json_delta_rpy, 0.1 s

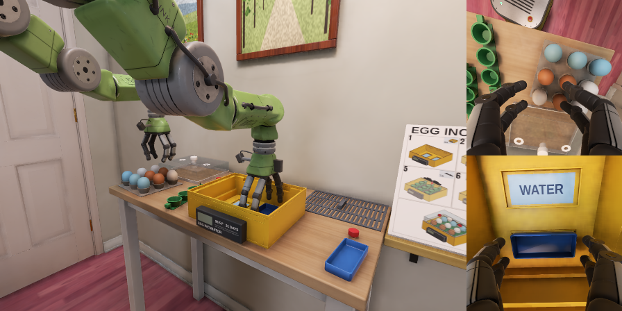R 508 -50 47, 0 0 -100, 98 21 0, 124, tips 18 -70 147, 18 69 147, -18 70 147, -18 -70 147. L 403 386 125, 0 -1 -100, -40 91 0, 56, tips 18 36 147, 18 -36 147, -18 -36 147, -18 36 147. Base. Camera 52 -463 320, 63 75 -21, 76 -65 0

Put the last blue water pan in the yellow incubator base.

{"right": {"position": {"x": -0.2, "y": -2.3, "z": 11.9}, "rotation": {"roll": 0.0, "pitch": 0.0, "yaw": 1.0}, "grip": 0.85, "thumb": {"thumb_x": 0.0, "thumb_y": 4.6, "thumb_z": 0.0}, "index": {"index_x": 0.0, "index_y": -5.4, "index_z": -0.2}, "middle": {"middle_x": 0.0, "middle_y": -4.7, "middle_z": 0.0}, "ring": {"ring_x": 0.0, "ring_y": 5.0, "ring_z": -0.2}}}
